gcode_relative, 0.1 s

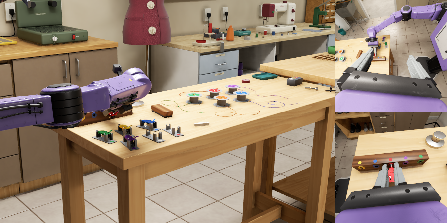R 674 2 44, 6 81 -59, 99 1 12, 19. L 452 185 371, 10 -81 -58, -94 10 -31, 94. Camera -115 -1246 486, 61 74 -29, 77 -64 1

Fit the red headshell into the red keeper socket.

T1 G91 G1 X0.4 Y3.1 Z0.0 A0.0 B0.0 C0.0 S13.1
